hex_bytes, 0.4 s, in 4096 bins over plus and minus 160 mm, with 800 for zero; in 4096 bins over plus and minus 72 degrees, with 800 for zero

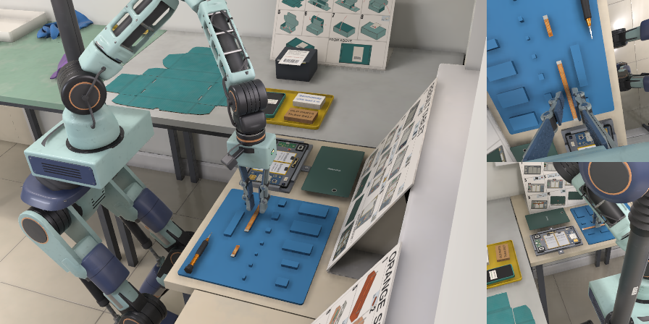R -32 821 1016, 0 100 0, -93 0 37, 20. Base. Camera 1642, -4 57 82, 100 8 0

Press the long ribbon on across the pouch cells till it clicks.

8047FD8347FD7FC807DAE800800800
